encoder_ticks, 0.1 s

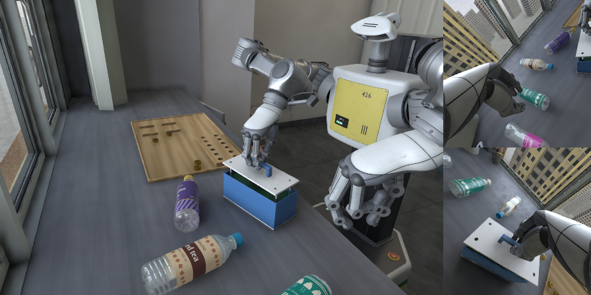R joints 107 27 -83 96 71 -73 84, 656 141 147, 0 0 -100, 98 21 0, 8, tips 17 40 134, 25 65 135, 7 64 135, -11 46 60. L joints 86 77 -59 71 106 -76 -14, 721 484 233, 0 0 -100, -87 50 0, 24, tips 15 -31 134, 26 -70 135, 7 -71 136, -11 -43 71. Torso joints 482. Base. Camera 1076 702 521, -43 -79 -43, -88 48 0
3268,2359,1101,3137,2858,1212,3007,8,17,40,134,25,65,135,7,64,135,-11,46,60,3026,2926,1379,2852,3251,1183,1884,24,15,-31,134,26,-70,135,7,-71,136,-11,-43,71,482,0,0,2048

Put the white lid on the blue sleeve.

3268,2359,1102,3137,2858,1212,3006,0,15,58,128,24,55,132,6,55,131,-11,47,60,3026,2926,1379,2852,3251,1184,1884,23,15,-31,134,26,-70,135,7,-70,136,-11,-43,71,482,0,0,2048
